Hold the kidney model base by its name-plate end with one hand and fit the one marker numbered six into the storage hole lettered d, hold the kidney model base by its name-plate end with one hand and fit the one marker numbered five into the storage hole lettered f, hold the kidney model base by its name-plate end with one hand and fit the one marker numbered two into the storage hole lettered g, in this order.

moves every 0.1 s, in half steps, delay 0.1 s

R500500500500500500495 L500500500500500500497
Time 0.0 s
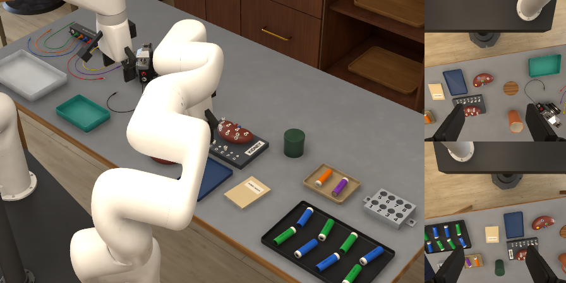C540 R481768569500600500436500577089e460716465 L430765632500600500436500577089e324716633

R505504508500500502500 L508506499502500500500
R514512517503500506485 L522514500504500500493
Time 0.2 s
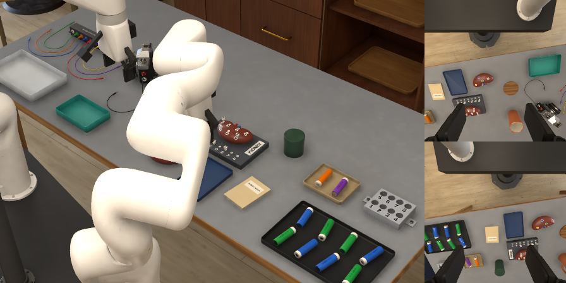C540 R481768569500600500436500577086e460716465 L430765632500600500436500577086e324716633

R526526535505498511500 L544528499508500501500
R538538550508498517486 L564540499512500499493
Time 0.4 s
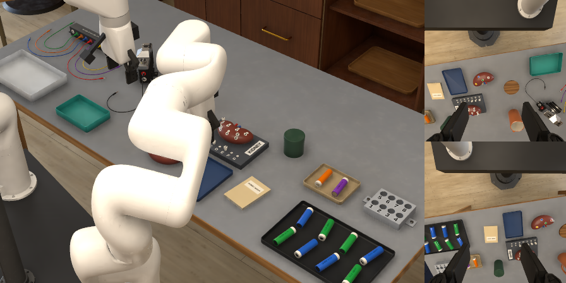C540 R482769571497600501436498577074e460716467 L432767632500600502436499577079e326715633

R546548565509498523500 L580550499516500498500
R552552571511498525484 L589554500518500498492
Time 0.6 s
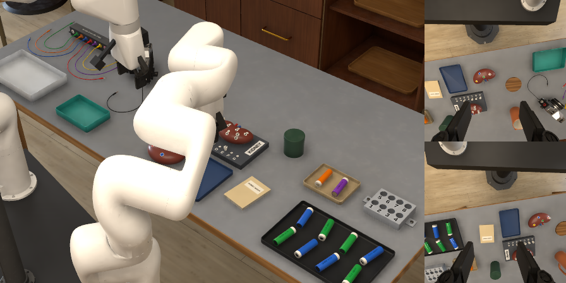C540 R486773577491600503436492576063e460714471 L439771632500600506436495577073e331714630

R555552574513496527500 L595556500518500498500
R557552574513496527500 L594558498518500498500
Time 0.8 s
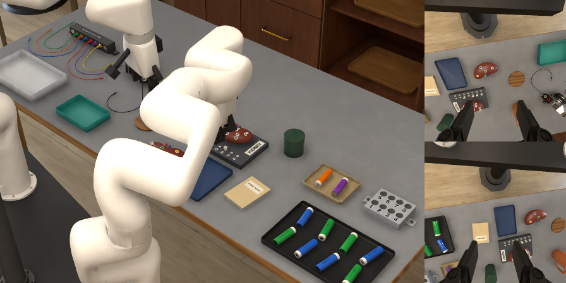C540 R491779584482598506436484575050e460713480 L448777632500599512436490577065e339712627

R543540558510498519500 L572544500514500496500
R521520530 L536522500
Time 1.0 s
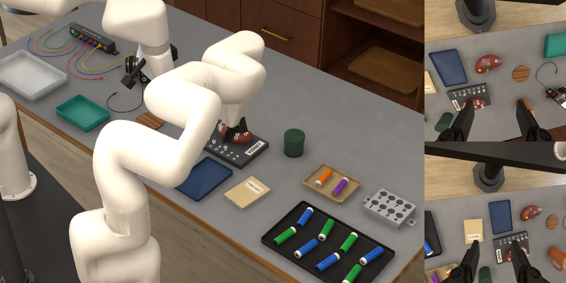C540 R497784591473596509437475574050e459712491 L457782631500598518436486576065e349711622

Re510502503 L508502501
Re521502486
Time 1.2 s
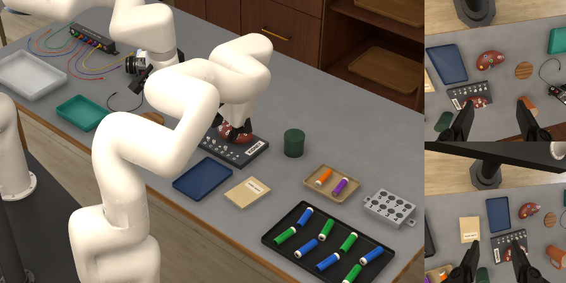C540 R498785593471595510437473573050e458712498 L460784631501598520436485576065e353712620

Re532502480 L500502498
Re545506471
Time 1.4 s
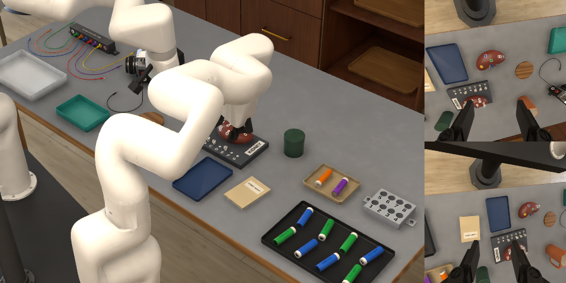C540 R498785593471595511438473573050e460712497 L460784631501598520436485576065e353712620

Re566512462
R502500500e585522454
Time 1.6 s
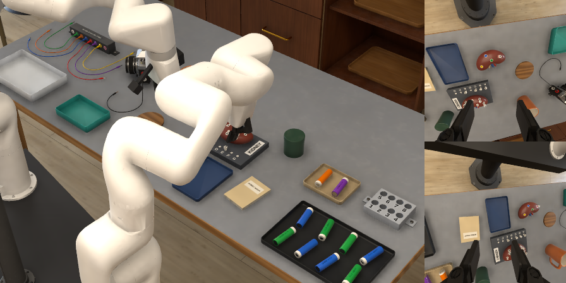C540 R498785593471595511438473573050e467713492 L460784631501598520436486576065e353712620

Re598532455
R500500500500500500500e602542458
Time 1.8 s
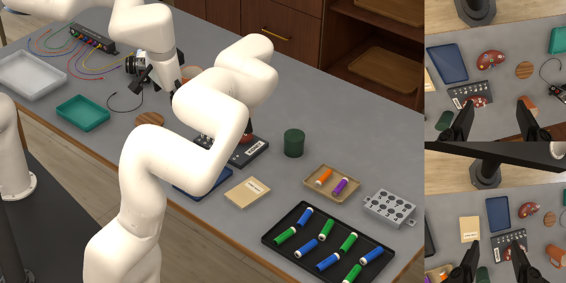C540 R498785593471595511438473573050e471714490 L460784631501598520436486576065e353712620

R500500500e599552465
Re598560473
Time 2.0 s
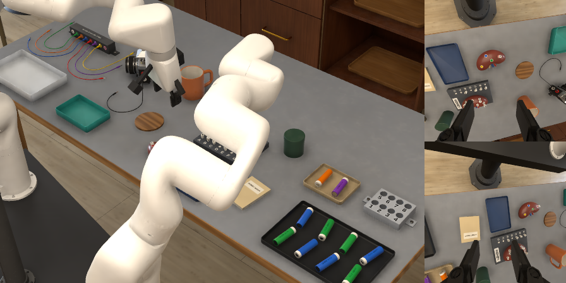C540 R498785593471595511438473573050e487721484 L460784631502598520436486576065e353712620

R508504513502500504488e597570489 L514508500502500502493
R528524537506498513500e589570520 L546528501508500501500
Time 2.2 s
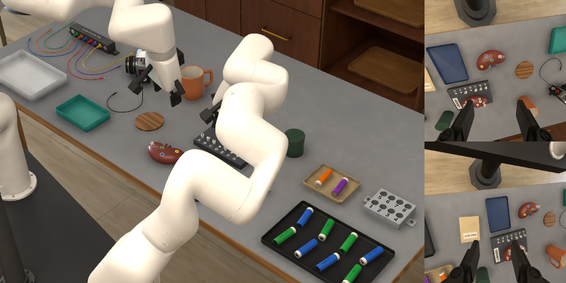C540 R498785594471595511438472573049e496728482 L461784631502598520436485576062e354712620

R547544561508496521478e574566550 L578550499514500500489
R554554572509496525500 L590558498518500500500
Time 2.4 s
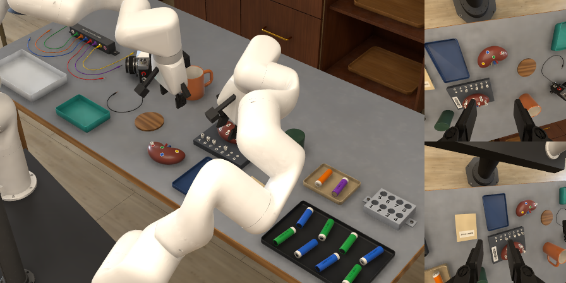C540 R501788598466593513439468572035e501731484 L466787631501597523436483575056e357712618

R553552577511496527485 L595556500518500498492
R555552574511498527500 L593556500518500498500
